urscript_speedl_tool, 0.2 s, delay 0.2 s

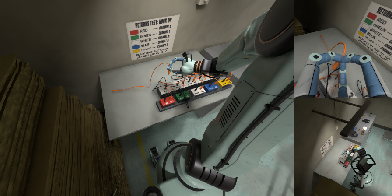R 132 402 475, -79 39 48, 59 23 78, 0, tips 0 -11 133, 1 1 133, -8 4 132. Base. Camera 1503, 0 85 53, 100 0 0

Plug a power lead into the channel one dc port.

speedl(in_tool([-0.162, 0.053, 0.010, -0.38, 0.18, -0.29]), a=5)
rq_move(255)
set_thumb([0.000, 0.000, 0.000])
set_index([0.005, 0.002, 0.004])
set_middle([0.000, 0.000, 0.000])
set_base([0.000, 0.000, 0.00])
